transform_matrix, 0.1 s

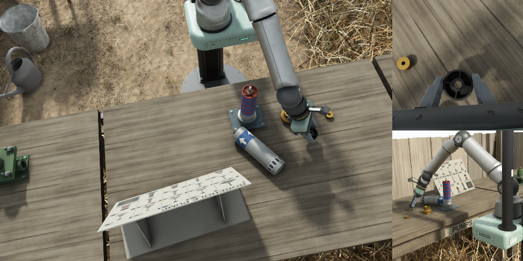R 647 234 52, 24 44 -87, 88 -48 0, 49. Base. Camera 1102 -170 1124, -45 1 -89, 17 98 -8
matrix: 0.417 0.876 0.244 0.647 0.759 -0.483 0.437 0.234 0.501 0.003 -0.866 0.052; gripper: 0.049
base: 0.000 0.000 0.000

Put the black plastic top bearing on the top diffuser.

matrix: 0.417 0.877 0.240 0.627 0.760 -0.481 0.438 0.202 0.499 0.000 -0.866 0.082; gripper: 0.034
